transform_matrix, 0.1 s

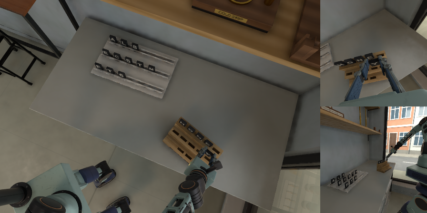R 629 -110 212, 60 22 -77, 33 -94 -2, 35. Base. Camera 408 -64 1147, 16 24 -96, 86 -51 1
matrix: 0.730 0.330 0.598 0.629 0.245 -0.944 0.221 -0.110 0.638 -0.015 -0.770 0.212; gripper: 0.035
base: 0.000 0.000 0.000

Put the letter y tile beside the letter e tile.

matrix: 0.730 0.317 0.606 0.662 0.238 -0.949 0.209 -0.125 0.641 -0.008 -0.768 0.204; gripper: 0.026
